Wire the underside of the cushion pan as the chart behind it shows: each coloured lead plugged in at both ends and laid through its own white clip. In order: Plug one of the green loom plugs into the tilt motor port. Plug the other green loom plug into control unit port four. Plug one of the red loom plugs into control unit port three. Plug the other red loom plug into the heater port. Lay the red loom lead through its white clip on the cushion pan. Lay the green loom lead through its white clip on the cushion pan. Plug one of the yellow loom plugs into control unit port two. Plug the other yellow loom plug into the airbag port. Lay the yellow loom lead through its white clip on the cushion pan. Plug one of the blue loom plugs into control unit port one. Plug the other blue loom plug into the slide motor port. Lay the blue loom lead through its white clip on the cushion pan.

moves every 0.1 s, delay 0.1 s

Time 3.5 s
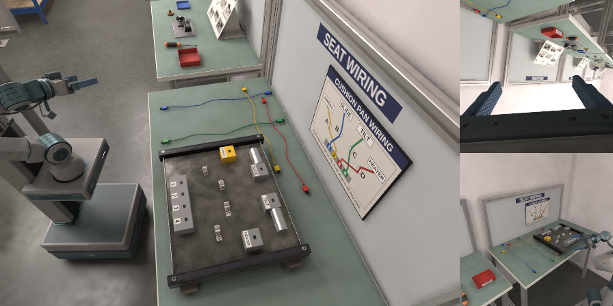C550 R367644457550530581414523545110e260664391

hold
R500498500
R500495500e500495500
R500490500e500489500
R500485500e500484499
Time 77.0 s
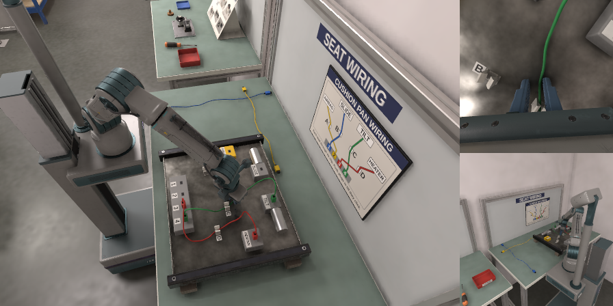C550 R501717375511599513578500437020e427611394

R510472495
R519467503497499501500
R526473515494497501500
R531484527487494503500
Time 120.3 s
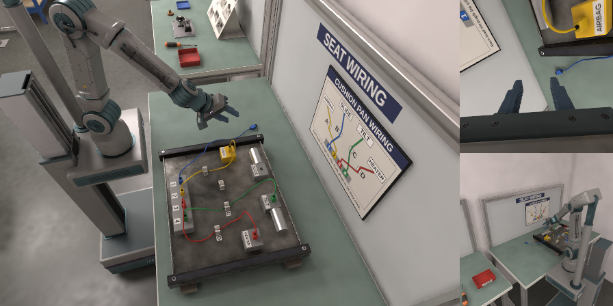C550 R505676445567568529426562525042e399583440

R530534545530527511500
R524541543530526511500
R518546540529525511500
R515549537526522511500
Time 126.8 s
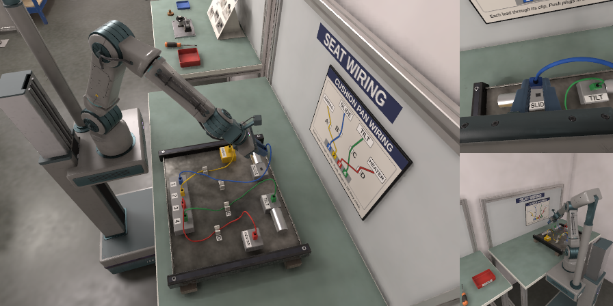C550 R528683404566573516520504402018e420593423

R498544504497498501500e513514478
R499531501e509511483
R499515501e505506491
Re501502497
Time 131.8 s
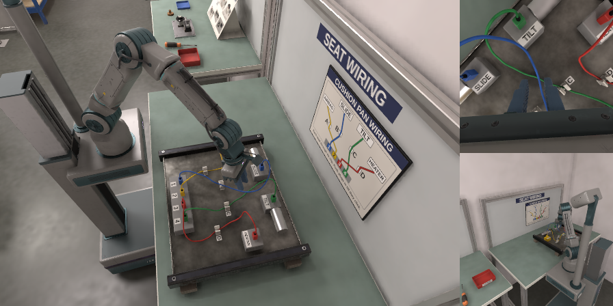C550 R509696378523597489456500410024e432600429

R498514499505492512500
R498517498506491515500
R497515498506491515500
R498513500504494510500
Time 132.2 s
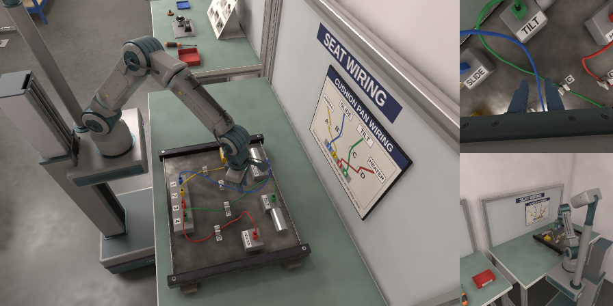C550 R509700377509599496465499406024e438606426

R499512500
R500509501
R500505500
hold
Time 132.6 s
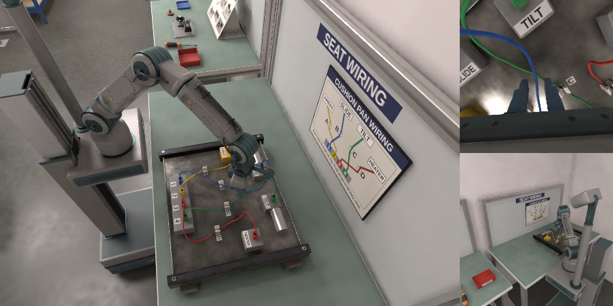C550 R508705377501600500470500405024e442611423

R500501500
R500500500500500500476
R500500500
hold
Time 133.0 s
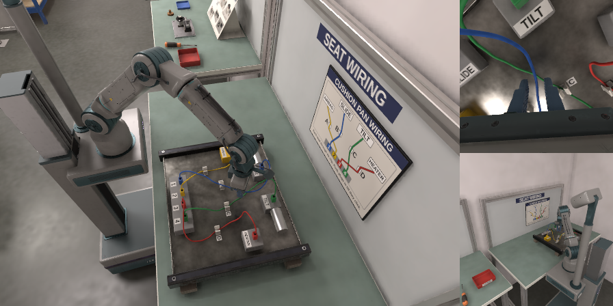C550 R508706377501600500470500405006e443611423

hold
hold
hold
R494500508500496495500
R488499516500491490500
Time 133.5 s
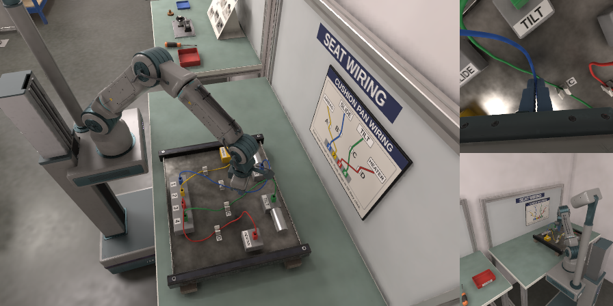C550 R508706377501600500470500405003e443611423

R484498521498488486500
R484499522497486484500
R485500522497485484500
R486501519497487485500
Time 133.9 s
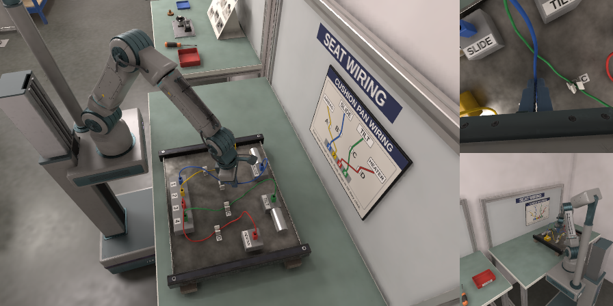C550 R502706386523597499489501401003e430600425

R491507513498492490500
R496512507499496496500
R499510503
hold
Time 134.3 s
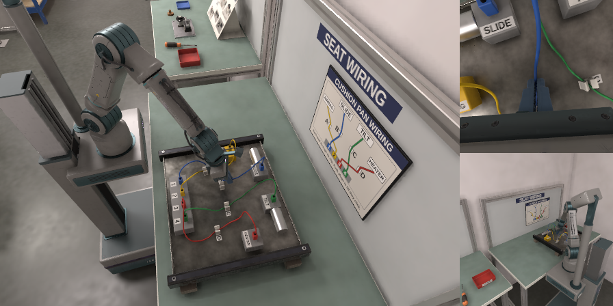C550 R499710391534594499500499400003e422595422

hold
hold
R501500500500492500500
R500499501500485501500
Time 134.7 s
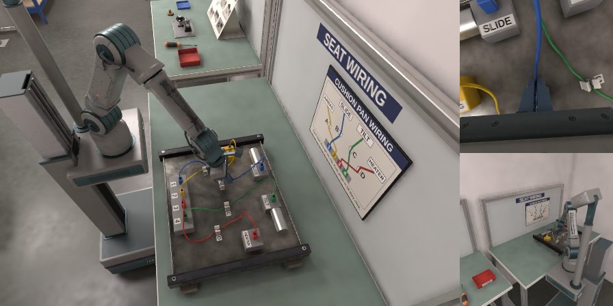C550 R498710391534594500501499400003e422595422

R500499501501480501500
R500499503501477501500
R500499503500476500500
R500500503501477499500
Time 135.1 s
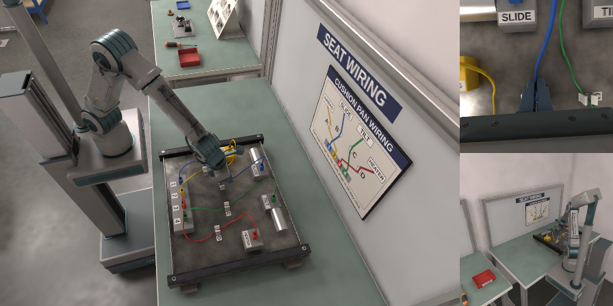C550 R498709392531594510531500405003e421596417

R500500502501481499500
R500499501501486499500
R500499501500492499500
hold
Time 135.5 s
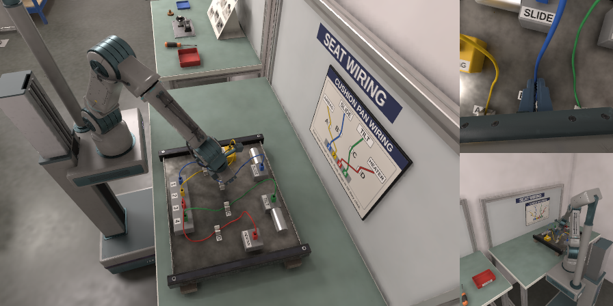C550 R498709392529594519554500416003e421598411

hold
hold
R500502502500496500500
R499503503500492500500
R499504502500490501500e504504498
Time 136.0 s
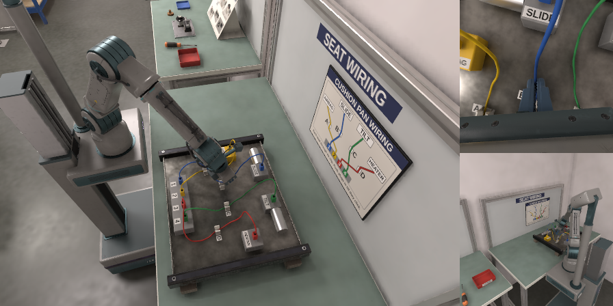C550 R498709393529594520557500418003e421598410

R499503502500490500500e505504497
R499503502500490500500
R499504501500491500500
R499508500500494500500
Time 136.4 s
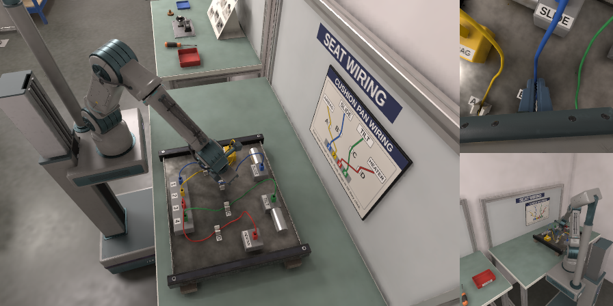C550 R498711394525594523568500427003e422599409

R500511500
R500513500
R500512501
R500508500
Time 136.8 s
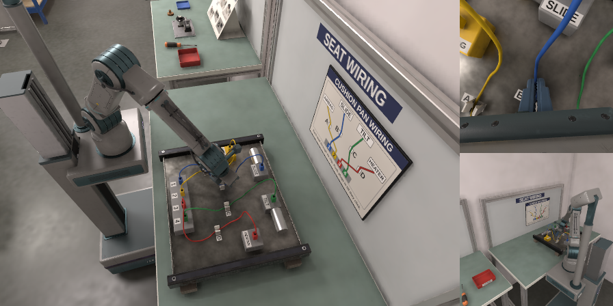C550 R498715394524594525572500431003e424602406

R500502500500502500500
R501500499500511500500
R502500498500521501500
R502500496497527505500
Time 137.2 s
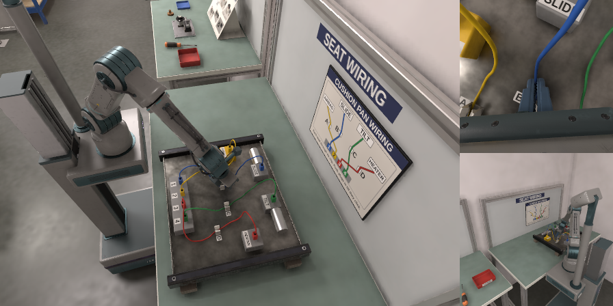C550 R498717394526594523567500426003e425602406

R502500496494528509500
R503500497494525511500
R503500498495520511521
R501501498497512508500
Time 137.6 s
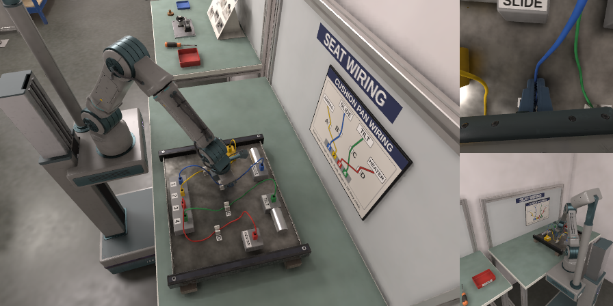C550 R499717392522597508535500406003e429601418

hold
hold
hold
hold
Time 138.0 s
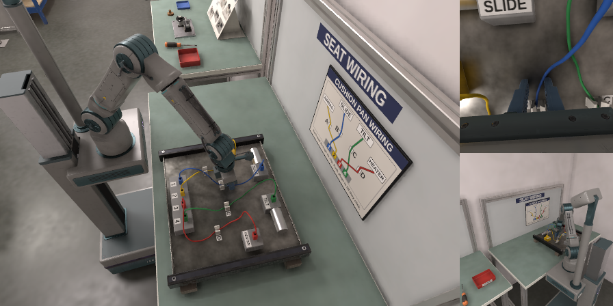C550 R499717392515599504524500403024e433602422

R500499500500500500516
hold
hold
hold
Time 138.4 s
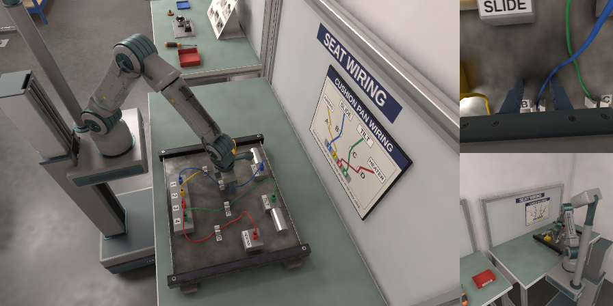C550 R499717392515599504524500403040e433602422

R500498500500500500504
R500486498
R500470496
R496455492500500499500
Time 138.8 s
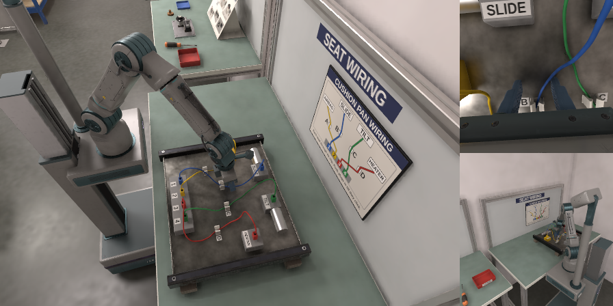C550 R499713391515599504524500403044e432601423

R490448489
R477451485501500496500
R465458482502500493516
R455465480503501491500
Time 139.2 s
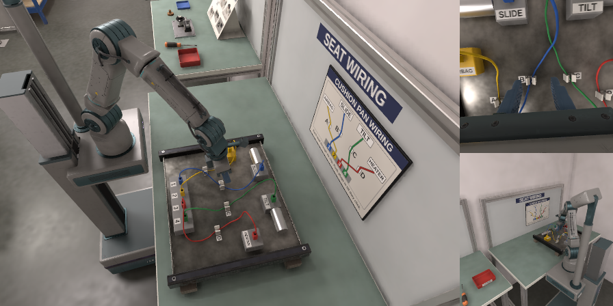C550 R493693386520598504524499403044e420593425

R451469480503501491500
R451471480502501492500
R451471480502500492500
R453472481502500492500
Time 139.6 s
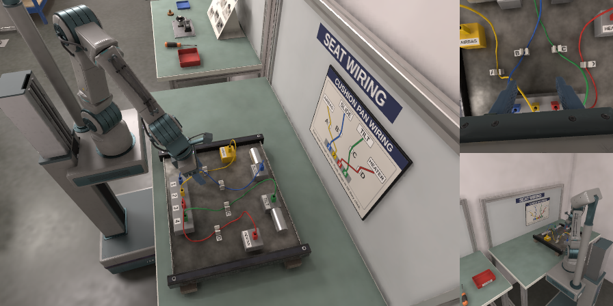C550 R470678376534594508523500403060e395583427

R457475482502501493500
R467481486502501496500
R478487490
R489494495500500500500
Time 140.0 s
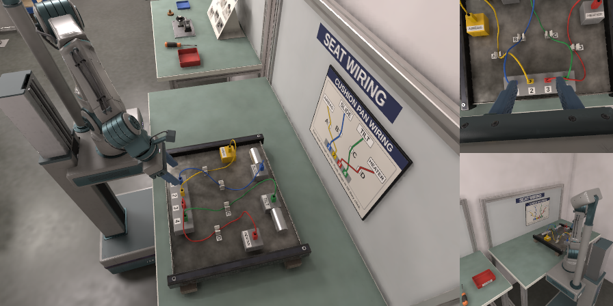C550 R456670371541591510522500402060e386581430

hold
hold
hold
hold
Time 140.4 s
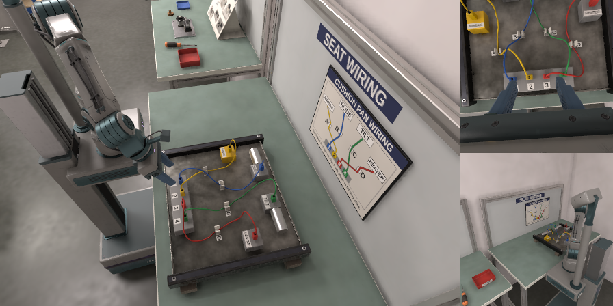C550 R454669370541591509522500402060e385581431

hold
hold
hold
hold
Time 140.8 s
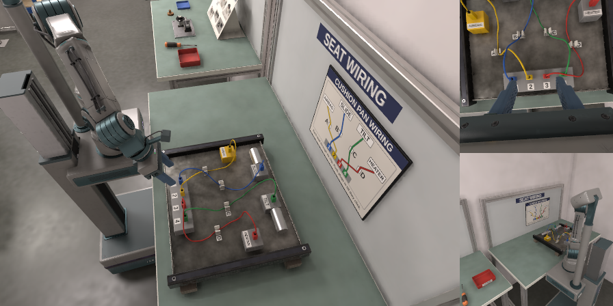C550 R454669370541591509522500403060e385581431

hold
hold
hold
hold
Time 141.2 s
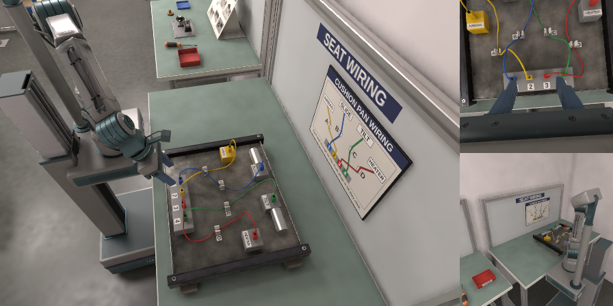C550 R454669370541591509522500403060e385581431

done
